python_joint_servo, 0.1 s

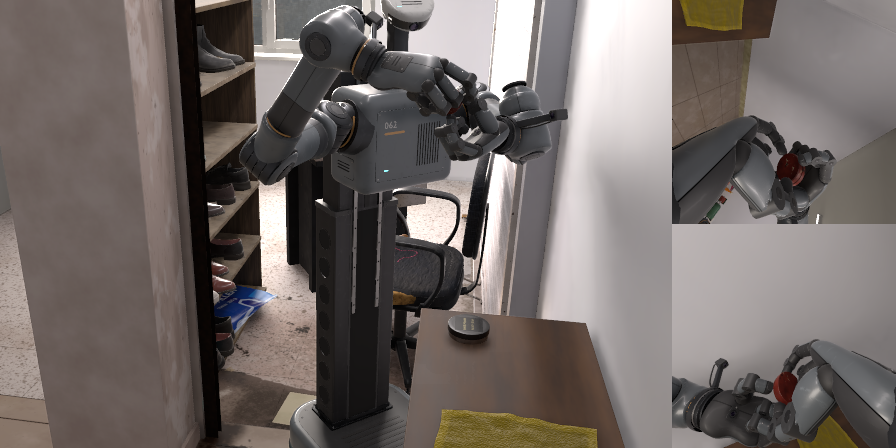R joints 62 68 -4 82 96 -77 26, 642 -316 1400, 18 65 -74, 94 11 33, 21, tips 17 20 108, 26 71 110, 6 44 71, -13 41 63. L joints 87 0 -28 50 118 -34 103, 635 -321 1403, -14 -69 71, -36 70 61, 19, tips 15 -22 109, 26 -69 110, 6 -45 64, -14 -43 57. Torso joints 689. Camera 1451 -1014 1631, -80 48 -37, 51 86 1
right.servo_j([1.080, 1.192, -0.075, 1.435, 1.673, -1.351, 0.455])
right.gripper.move(0.021)
right.move_thumb(0.017, 0.020, 0.108)
right.move_index(0.026, 0.071, 0.110)
right.move_middle(0.006, 0.044, 0.071)
right.move_ring(-0.013, 0.041, 0.063)
left.servo_j([1.522, 0.005, -0.487, 0.872, 2.067, -0.589, 1.794])
left.gripper.move(0.019)
left.move_thumb(0.015, -0.022, 0.109)
left.move_index(0.026, -0.069, 0.110)
left.move_middle(0.006, -0.045, 0.064)
left.move_ring(-0.014, -0.043, 0.057)
torso.move(0.689)

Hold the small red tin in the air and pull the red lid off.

right.servo_j([1.075, 1.194, -0.080, 1.458, 1.664, -1.348, 0.464])
right.gripper.move(0.006)
right.move_thumb(0.018, 0.023, 0.108)
right.move_index(0.026, 0.068, 0.109)
right.move_ring(-0.013, 0.040, 0.064)
left.servo_j([1.492, 0.021, -0.493, 0.914, 2.066, -0.580, 1.798])
left.gripper.move(0.003)
left.move_thumb(0.021, -0.046, 0.098)
left.move_index(0.024, -0.048, 0.097)
left.move_ring(-0.014, -0.043, 0.056)
